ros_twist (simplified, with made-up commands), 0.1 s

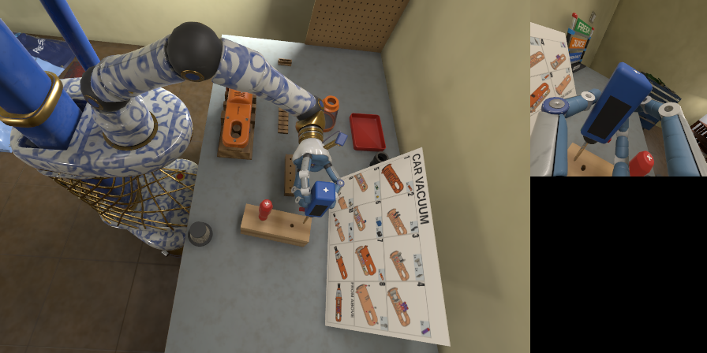R 577 -264 1034, 2 -100 -1, -100 -2 1, 35, tips 0 -36 147, 13 16 142, -13 16 142. Base. Camera 434 -481 1582, 6 44 -90, 100 5 8

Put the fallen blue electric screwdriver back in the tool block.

twist: {linear: {x: -0.023, y: -0.003, z: -0.010}, angular: {x: 0.00, y: 0.05, z: 0.00}}
gripper: {position: 0.021}
thumb: {thumb_x: 0.000, thumb_y: 0.000, thumb_z: 0.000}
index: {index_x: 0.000, index_y: 0.000, index_z: 0.000}
middle: {middle_x: 0.000, middle_y: 0.000, middle_z: 0.000}
cmd_vel: {linear: {x: 0.000, y: 0.000}, angular: {z: 0.00}}
